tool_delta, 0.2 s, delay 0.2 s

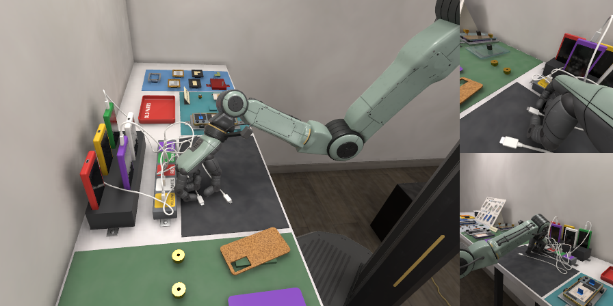R -30 531 479, 18 93 -33, -91 2 -42, 7, tips 22 37 129, 24 75 130, 8 52 90, -13 48 80. Base. Camera 532, 5 61 79, 100 -9 0

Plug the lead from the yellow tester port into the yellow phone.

R498501505500500500501t499500500i500500500m500501500r500499499 B500500500
